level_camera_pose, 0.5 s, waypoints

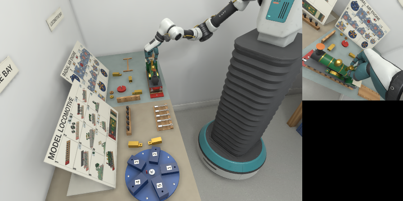R -38 548 971, 0 100 0, -99 0 -12, 9, tips 15 30 125, 15 62 126, 6 45 70, -10 41 63, -21 41 56. Base. Camera 1553, -5 67 74, 100 8 0
R491637493500600500401500488009t500500500i500500500m500500500r500500500l500500500 B500500500

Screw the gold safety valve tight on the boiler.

R491637493500600501401500488000t486507499i513494499l500500499
